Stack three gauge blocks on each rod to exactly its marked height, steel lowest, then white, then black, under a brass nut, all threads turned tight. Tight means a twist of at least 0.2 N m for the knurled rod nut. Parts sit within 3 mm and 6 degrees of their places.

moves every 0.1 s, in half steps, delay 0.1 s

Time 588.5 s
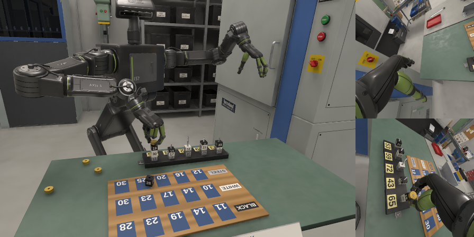C520 R479595444499600500591501458018t515530624i524564625m506563625r490542557l478542551e387536425 L589536516500600500429500571096t515512623i521394624m504394625r487393622l472396602e564523600

R501498498501610498500t501515496i499494499m500494498e616534486
R500498500500612500500
R500498500499594502500t501507498i500498499m500497499e608526502
R498498499499570502500t501500500i500501500m500501500r500499500e580506506
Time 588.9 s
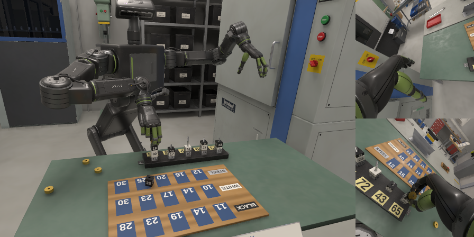C520 R479595444501600501534501406018t515530624i524563625m506562625r490542556l478542551e409544422 L589536516500600500429500571096t515512623i521394624m504394625r487393622l472396602e564523600

R498498499497526501500t501497500i500503500m500503500
R498498499499478502500t501496500i500506500m500505500e487480496
R496498498502436501500t501494500i500507500m500508500r500500503l500499501
R496498498502406501500t501494500r500499504l500499503
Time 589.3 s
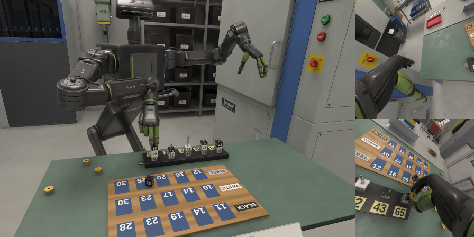C520 R480595444500600500519500402026t515526624i524567625m506566625r490541556l478542551e412541422 L589536516500600500429500571096t515512623i521394624m504394625r487393622l472396602e564523600

R496500500500392500500t500497500r500501505l500499503e382460505
R496500503500388500500r500499506l501498506
R496498503500396500500m501500500
R497498501500408500500l500500503
